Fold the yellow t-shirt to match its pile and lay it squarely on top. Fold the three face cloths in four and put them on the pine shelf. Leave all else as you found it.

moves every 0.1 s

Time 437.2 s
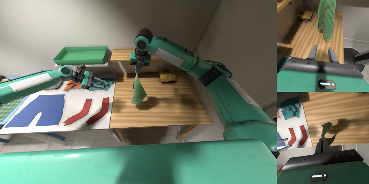C553 R497598367486598517599513506003e588574330 L438619358578561516511512401039e345565272 E497552

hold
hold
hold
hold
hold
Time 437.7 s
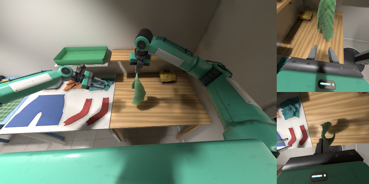C553 R497598367486598517599513506003e588574330 L438619358578561516511512401039e345565272 E497552

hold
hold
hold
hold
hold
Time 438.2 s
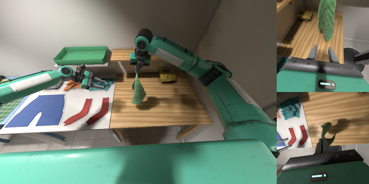C553 R497598367486598517599513506003e588574330 L438619358578561516511512401039e345565272 E497552

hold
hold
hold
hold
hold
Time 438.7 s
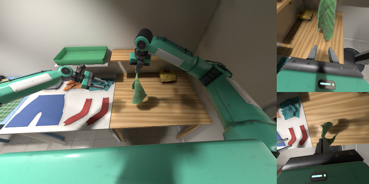C553 R497598367486598517599513506003e588574330 L438619358578561516511512401039e345565272 E497552

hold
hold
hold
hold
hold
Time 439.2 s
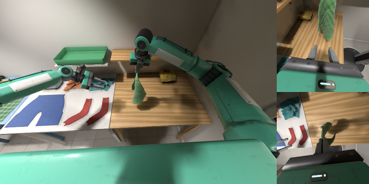C553 R497598367486598517599513506003e588574330 L438619358578561516511512401039e345565272 E497552

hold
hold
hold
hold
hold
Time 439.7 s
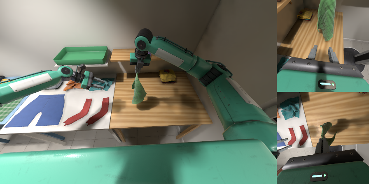C553 R497598367486598517599513506003e588574330 L438619358578561516511512401039e345565272 E497552

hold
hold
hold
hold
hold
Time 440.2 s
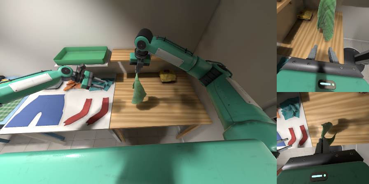C553 R497598367486598517599513506003e588574330 L438619358578561516511512401039e345565272 E497552

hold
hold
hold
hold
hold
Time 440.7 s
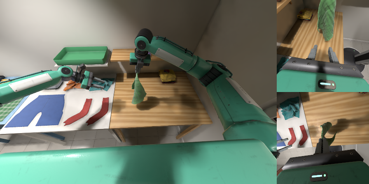C553 R497598367486598517599513506003e588574330 L438619358578561516511512401039e345565272 E497552

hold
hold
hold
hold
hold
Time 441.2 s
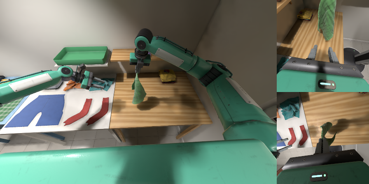C553 R497598367486598517599513506003e588574330 L438619358578561516511512401039e345565272 E497552

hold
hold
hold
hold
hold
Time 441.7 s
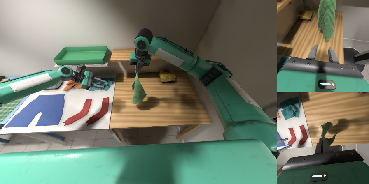C553 R497598367486598517599513506003e588574330 L438619358578561516511512401039e345565272 E497552

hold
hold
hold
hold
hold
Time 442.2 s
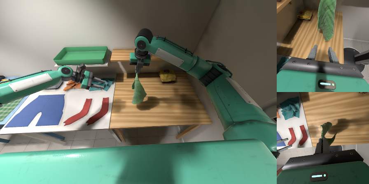C553 R497598367486598517599513506003e588574330 L438619358578561516511512401039e345565272 E497552

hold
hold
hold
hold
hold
L502500499
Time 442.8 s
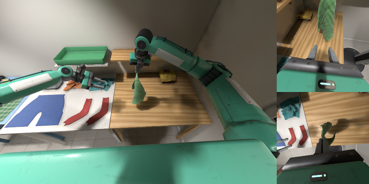C553 R497598367486598517599513506003e588574330 L438619358578561516511512401039e345565272 E497552

L508503502500499498500
L515507505500498496500
L523513508499497494500
L529517511499496493500
L531519512499496492500
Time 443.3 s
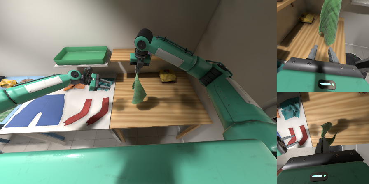C553 R497598367486598517599513506003e588574330 L448626363582553519517509402039e349571278 E497552

L531519512499496492500e517522520
L531519512499496492500
L531518512500496492500
L531519512500495491500
L531519512499495491500
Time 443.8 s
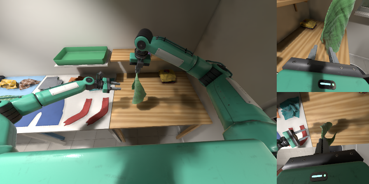C553 R497598367486598517599513506003e588574330 L463636369588541524524505403039e358585286 E497552

L529518511499496492500e524539507
L525515510499496494500e523536504
L519512507500497495500e519527503
L514507505500498496500e514517504
L508503502e509509503
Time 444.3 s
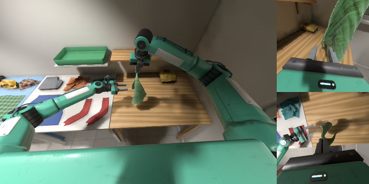C553 R497598367486598517599513506003e588574330 L475644374591531529530500405039e368601288 E497552

hold
hold
hold
hold
hold
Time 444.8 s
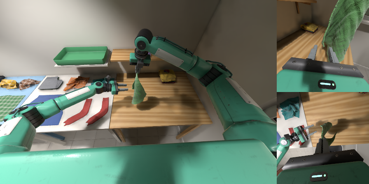C553 R497598367486598517599513506003e588574330 L475644374591531529531500405039e369601288 E497552

hold
hold
hold
hold
hold
hold
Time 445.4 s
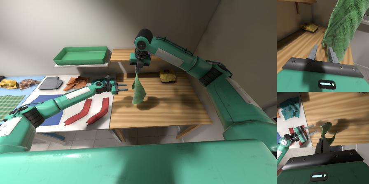C553 R497598367486598517599513506003e588574330 L475644374591531529531500405039e369601288 E497552

hold
hold
hold
hold
hold
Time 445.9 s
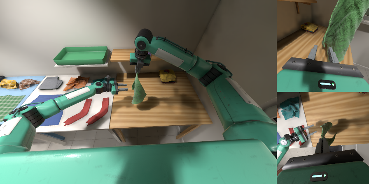C553 R497598367486598517599513506003e588574330 L475644374591531529531500405039e369601288 E497552

hold
hold
L504501500500500500497
L508502500500500500496
L514504501
L517505502500500500497
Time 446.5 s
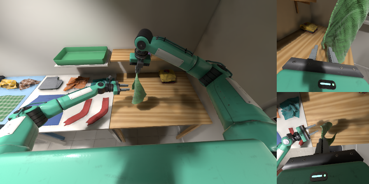C553 R497598367486598517599513506003e588574330 L478645375591531529530500405035e371603289 E497552

L518506502
L517505501
L516505501
L514504501
L511503501e509502507
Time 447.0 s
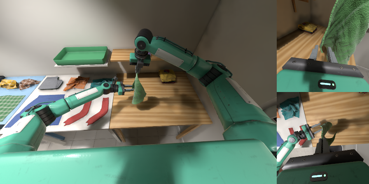C553 R497598367486598517599513506003e588574330 L487649376591531529530500405032e377606293 E497552

L509502500501500500497e507501506
Le505501504
hold
hold
L500499499500500500492
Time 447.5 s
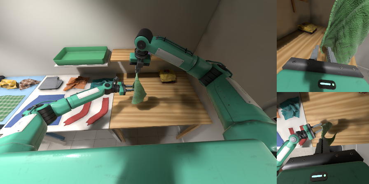C553 R497598367486598517599513506003e588574330 L489649377591531529530500405029e379606294 E497552

hold
hold
L501499499500500500490
hold
L500499499500500500494
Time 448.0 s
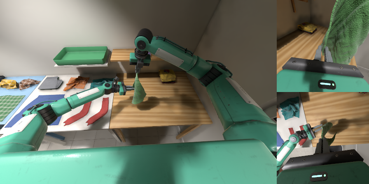C553 R497598367486598517599513506003e588574330 L489649377591531529530500405003e379606294 E497552

L500499499500500501494
hold
hold
hold
hold
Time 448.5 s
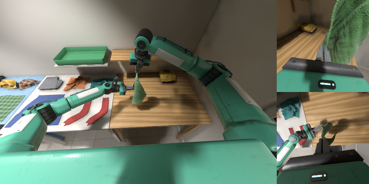C553 R497598367486598517599513506003e588574330 L489649377590531529530500405003e378605294 E497552

hold
hold
hold
hold
hold
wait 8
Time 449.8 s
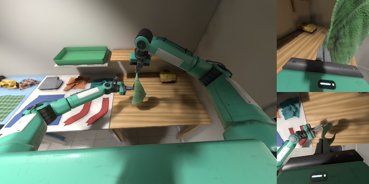C553 R497598367486598517599513506003e588574330 L489649377590531529530500405003e378605294 E497552

hold
hold
hold
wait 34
R502498494 L502497499502502501497
R503497489 L503494499503506504500
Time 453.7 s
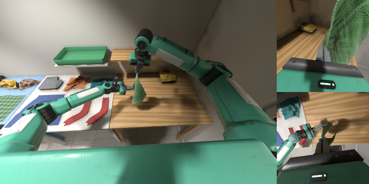C553 R497597366486598517599513506003e588574330 L489649377591532527528502404003e379605295 E497552

R504497484500500499500 L503491499505510507500
R505497480 L504489500507512509500
R505497478500501499500 L505489500507513509500
R505498478500501499500e508492499 L506489499507514509500
R505499478500500498500e509485500 L505489499507514510500
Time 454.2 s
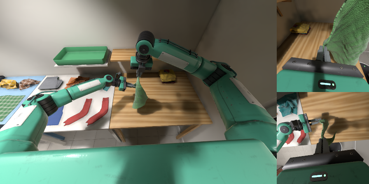C553 R499597357488598517599511506003e591573329 L491644377590542513507515401003e381597302 E497552

R505500478e509490499 L505490498507514510500
R506501478500501499500 L506490498507514510500
R506501478501501499500 L506490498508514510500
R506502478e507494498 L507489497508514509500
R506503478500500499500e510487498 L507490497507514509500
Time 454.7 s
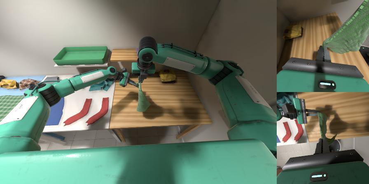C553 R502597345490598519599509506003e595569328 L494639377582557497478527406003e387587311 E497552

R506504479500500498500e506491499 L507490497507514509500
R505505479e504499499 L507490496507514510500e518480516
R506506479 L507490495507514510500e518480515
R506506479500501499500 L507488495507514510500e518482513
R506507479500501498500 L508489494507514509500e518484512
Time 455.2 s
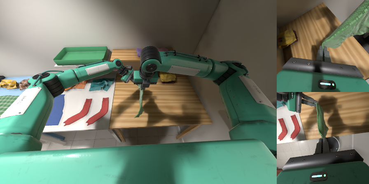C553 R505601334492598519600507505003e598568327 L498634375567573485447532421003e394577318 E497552

R506507480 L508488494508514509500e518481512
R506507481500500499500 L508489494508514509500
R506508481500500498500 L509489493507514510500
R506509481 L509490493507513510500
R506511482e505497498 L508490493507513509500
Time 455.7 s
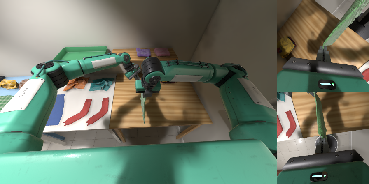C553 R508606324495598519600504506003e600570326 L502628372549585481424531442003e403567323 E497552

R506512482501500499500e507490499 L508491492507514509500
R506512482501501498500e503497499 L508492492507514510500
R506513482e503505498 L508492492508514510500
R506515483 L509493492508514509500
R506516484500500498500 L509494491507514509500
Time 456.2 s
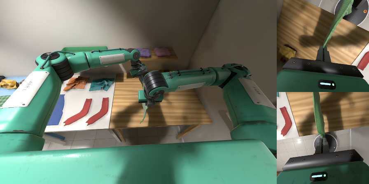C553 R511614316496598521600503505003e602570325 L507625368529594483408522468003e412558327 E497552

R506517485 L509493492507513509500e522485505
R505516486 L508495492507512509500e522484504
R505515487499500499500 L507496492506511508500
R504512489 L505497494505509506500
R502509492500500499500 L503497496504507504500
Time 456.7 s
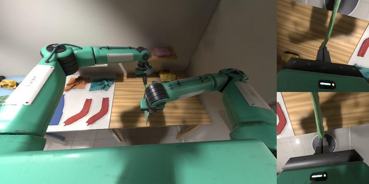C553 R514622310498598521600501505003e602575323 L511623364512599489401511489003e421551329 E497552

R500504494 L501498498
R499501496
hold
hold
hold
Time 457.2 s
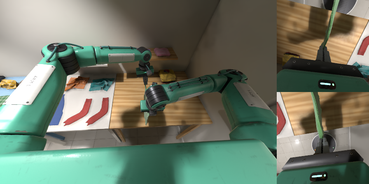C553 R514623310499598521600500505003e603576323 L511623364511599489401510491003e423550329 E497552

hold
hold
hold
hold
hold
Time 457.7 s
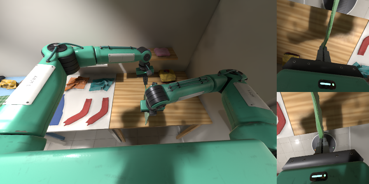C553 R514623310499598521600500505003e603576323 L511623364511599489401510491003e423550329 E497552

hold
hold
hold
hold
hold
